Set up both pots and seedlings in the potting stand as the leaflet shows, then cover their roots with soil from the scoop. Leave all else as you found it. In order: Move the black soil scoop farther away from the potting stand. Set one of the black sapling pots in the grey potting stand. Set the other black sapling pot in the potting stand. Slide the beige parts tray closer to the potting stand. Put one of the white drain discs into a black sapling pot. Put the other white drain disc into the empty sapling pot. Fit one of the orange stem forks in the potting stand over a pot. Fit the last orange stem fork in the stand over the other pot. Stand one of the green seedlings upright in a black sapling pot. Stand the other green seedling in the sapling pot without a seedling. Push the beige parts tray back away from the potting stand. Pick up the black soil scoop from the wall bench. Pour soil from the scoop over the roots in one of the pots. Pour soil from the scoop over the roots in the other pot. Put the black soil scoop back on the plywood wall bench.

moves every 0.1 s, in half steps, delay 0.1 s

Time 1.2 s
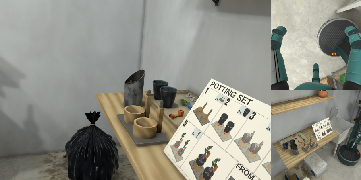C519 R473641293503599517559512420148t500416653i573542653m427542653e520556226

hold
R494496502497506503500
R487492505494516511500
R479484511489528520500
R470480512484536524500
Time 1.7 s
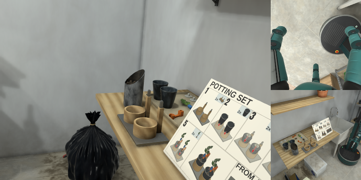C519 R471640294498599514552512415148t500416653i573542653m427542653e520556226

R467476514483540526500
R466474516483542528500
R466472518483542528500
R466470518483540528500
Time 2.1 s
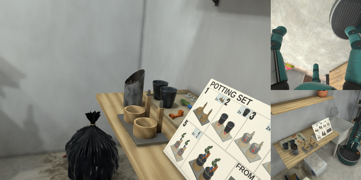C519 R464635297480598504522509403148t500416653i573542653m427542653e517557228

R464468519483540528500
R465468521483540528500
R467468520482540529500
R469466519482540529500
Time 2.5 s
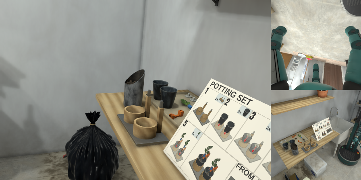C519 R456628301460592501491497400148t500416653i573542653m427542653e514558230

R469468519481540527500
R471468518481540527500
R471468518480540530500
R471468518480538530500
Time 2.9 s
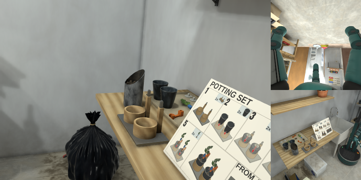C519 R449621305442582504464479409148t500416653i573542653m427542653e512558233

R471468518479538528500
R473468520478538526500
R473468520476538527500
R475468519476538527500
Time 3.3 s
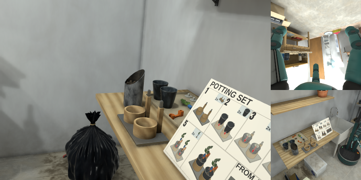C519 R442613310428569511447456428148t500416653i573542653m427542653e510559235

R475470519476538527500
R475468519475538528500
R475468519474538526500
R476470521474538526500
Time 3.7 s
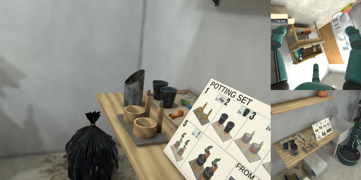C519 R437606314420556522441433455148t500416653i573542653m427542653e508559238

R474470521474538526500
R474468521473536524500
R474468521471536525500
R473466524471538525500
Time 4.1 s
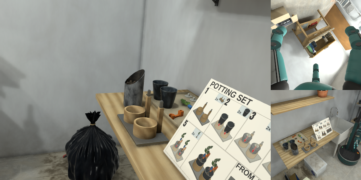C519 R431599319418546535447416486148t500416653i573542653m427542653e506559241

R473466524470538523500
R473464524470536523500
R472464522470536523500
R471462525469536524500
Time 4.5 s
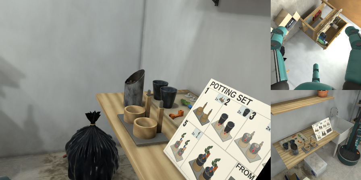C519 R425591325423541548464409519148t500416653i573542653m427542653e503559246

R469460525468534522500
R469458524467534520500
R469456524467534520500
R469452524465534521500
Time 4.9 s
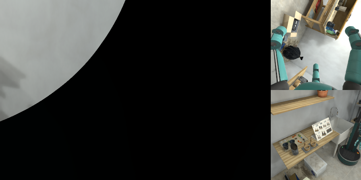C519 R419583330430542558487413547148t500416653i573542653m427542653e497559253

R468448522464534519500
R467448520464534517500
R467446515464534517500
R470444512463532515500
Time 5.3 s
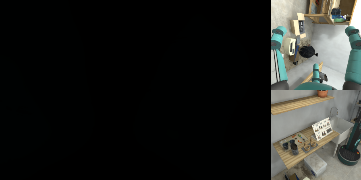C519 R412572335440549563514429569148t500416653i573542653m427542653e489556262

R475450508468526511500
R483462505475520508500
R490478502484512504500
R496490500493504503500
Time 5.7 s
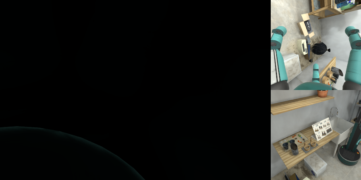C519 R408562337447558562532447578148t500416653i573542653m427542653e482552270

hold
hold
hold
B504500503
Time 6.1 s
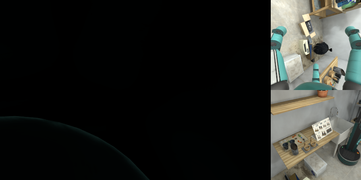C519 R407562336447559561533448579148t500416653i573542653m427542653e481551272

B514500509
B527500518
B540501527
R490508508 B551502534
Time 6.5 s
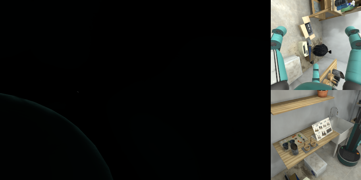C519 R400561338445558559531448580148t500416653i573542653m427542653e476551275

B558502538
B562502539
R497500497 B562502540
R500498496 B559502539
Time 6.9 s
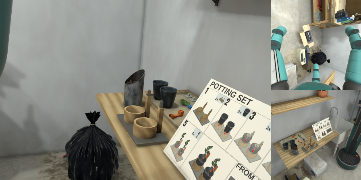C519 R370562343438559552521448583148t500416653i573542653m427542653e455551288

B553502535
B544501528
B532501520
B519501512
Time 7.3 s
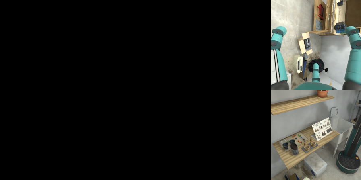C519 R344562345434559546513448585148t500416653i573542653m427542653e434551298

R509494496 B508500504
B507500497
B514500494
B524500491
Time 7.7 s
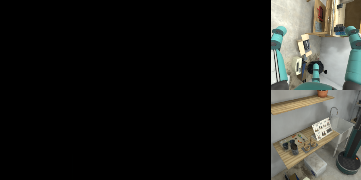C519 R341561345433559546512448585148t500416653i573542653m427542653e429551301

B534500487
B542500484
B549499481
B555499479
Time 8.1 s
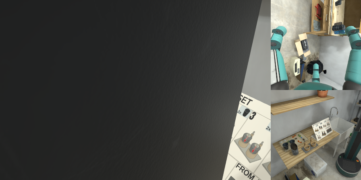C519 R331562360435559548515448584148t500416653i573542653m427542653e419551311

R504498500 B561499478
B565499477
B568499475
B569499475
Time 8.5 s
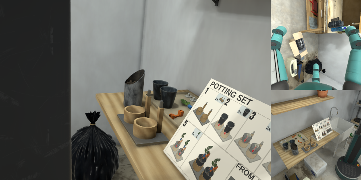C519 R317561386438559552521448583148t500416653i573542653m427542653e402551330

R497502503 B570498475
B569498475
B567499477
B564499478
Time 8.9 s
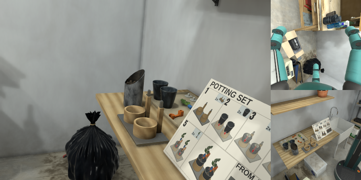C519 R302562417442559557527448581148t500416653i573542653m427542653e383551354

B559499478
B554499480
B547499484
B539499486
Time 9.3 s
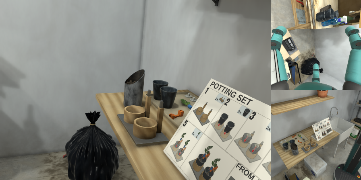C519 R292562442446559560532448579148t500416653i573542653m427542653e368551376

B531499489
R504496494 B522500493
B513500497
B505500498
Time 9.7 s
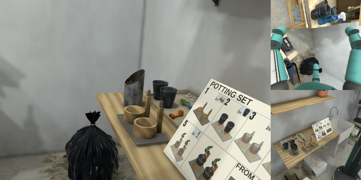C519 R287562455448559562534448578148t500416653i573542653m427542653e361551388

B502500495
B503500489
B505500481
B507500473
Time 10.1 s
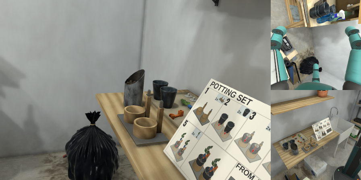C519 R290561458449559563536448577148t500416653i573542653m427542653e360551390

B510499466
R500502504 B512499459
B513499454
R503498501 B515499448
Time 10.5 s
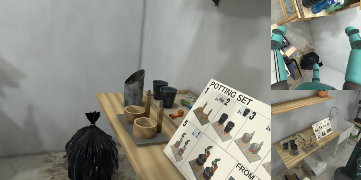C519 R300562473457559568544448573148t500416653i573542653m427542653e362551397

B517499442
B518499437
B520499432
B521498428
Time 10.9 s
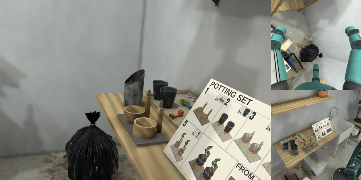C519 R320562494469559575557448564148t500416653i573542653m427542653e368551408

R503500501 B522498424
B523498422
B523498420
B523498418
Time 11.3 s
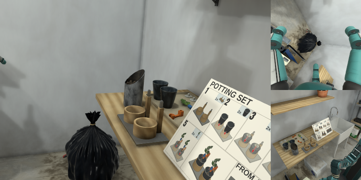C519 R352562516488559580570448549148t500416653i573542653m427542653e378551420

B524498417
B525498416
B524498417
B524498417
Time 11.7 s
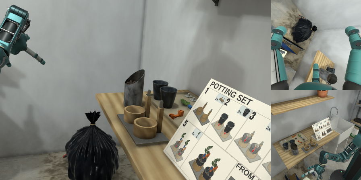C519 R391562530508559580580448530148t500416653i573542653m427542653e392551431

B523498419
B523498421
B522498424
B521498428
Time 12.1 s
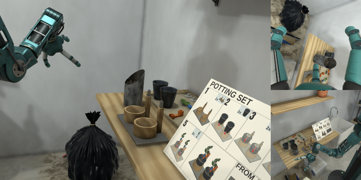C519 R430562535527559576585448510148t500416653i573542653m427542653e407551438

B519498432
B518498437
B517498442
B515498448
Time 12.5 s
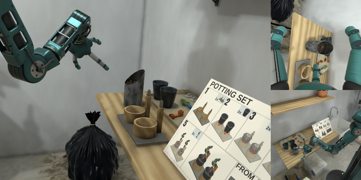C519 R464562531542559569585448492148t500416653i573542653m427542653e422551441

R498500501 B513498453
B512499459
B510499466
B508499473
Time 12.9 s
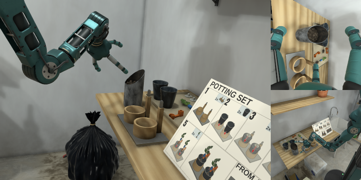C519 R485562525551559563583448481148t500416653i573542653m427542653e432551441

B505499479
R497498499 B503499486
R496498500
hold
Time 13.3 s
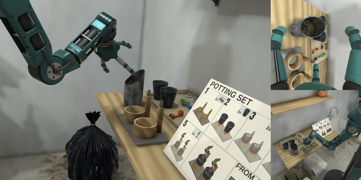C519 R493562521554559560582448476148t500416653i573542653m427542653e436551441

R498500501
hold
hold
R501490502511506500500 B500500500
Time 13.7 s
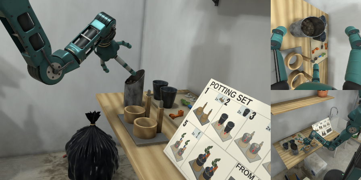C519 R492562521554559560582448476148t500416653i573542653m427542653e436551441

R500478504524514501500
R497468508535518501500
R496462510542522502500
R496460510546524503500
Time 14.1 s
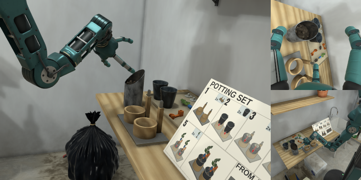C519 R492556523561547564579455458148t500416653i573542653m427542653e433553437

R498460512546524501500
R498460512546524501500
R498460512548526500500
R498460512546524501500
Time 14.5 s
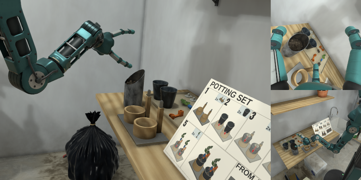C519 R492547526572526564569476432148t500416653i573542653m427542653e426556431

R496464512543522500500
R497470510534518499500
R499480507523512499500
R500488504513506499500
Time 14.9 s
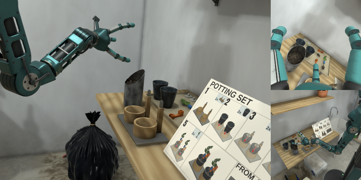C519 R492539528581509557558497418148t500416653i573542653m427542653e422558429

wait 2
R500500500500500500500
hold
R500500500
hold
R500506500
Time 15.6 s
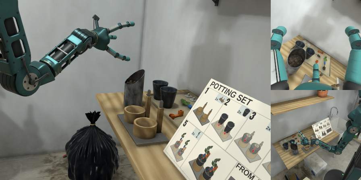C519 R492538528582507556556500417148t500416653i573542653m427542653e421558429

R500516500e500516500
R500526500e500530500
R500534500e501540502
R500544500e500542500
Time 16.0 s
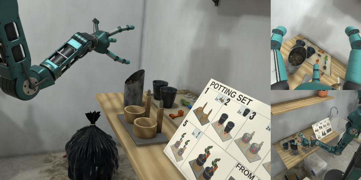C519 R492542528582507556556500417148t500416653i573542653m427542653e421561429

R500554500e498544496
R500554500e498542496
R500544500e500540500
R500538500e500540500
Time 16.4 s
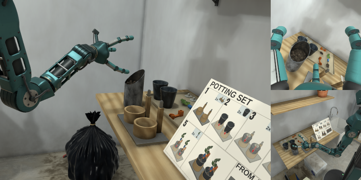C519 R492554528582507556556500417148t500416653i573542653m427542653e421570428

R500538500e500540500
R500538500e500540500
R500540500e500540500
R500540500e500540500
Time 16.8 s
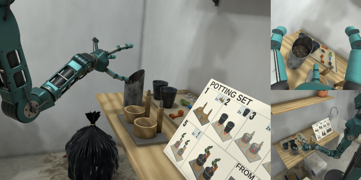C519 R492562528582507556556500417148t500416653i573542653m427542653e421579428

R500542500e500540500
R500540500e500540500
R500540500e500540500
R500536500e500540500
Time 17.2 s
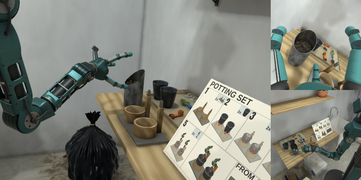C519 R492571528582507556556500417148t500416653i573542653m427542653e421587428

R502538499e500540500
R502538499e500540500
R500540500e500540500
R500540500e500540500
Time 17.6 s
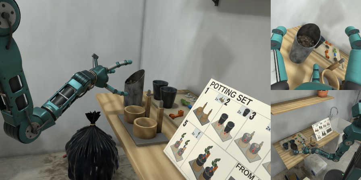C519 R492579528582507556556500417148t500416653i573542653m427542653e421596428

R500540500e500540500
R500540500e500540500
R500536500e500540500
R500528500e502540504
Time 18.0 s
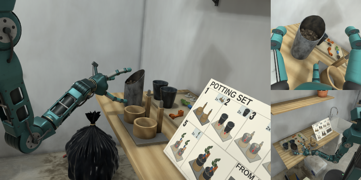C519 R492588528582507556556500417148t500416653i573542653m427542653e421605428

R500516500e502528504
hold
hold
hold
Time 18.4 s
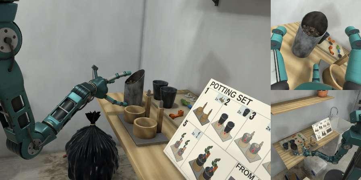C519 R492591528582507556556500417148t500416653i573542653m427542653e421610429

hold
R520508511500494500500t500503500i497498500m503498500
R542514524500488500500t500505500i496498500m504498500
R556518531500486500500i496498500m504498500
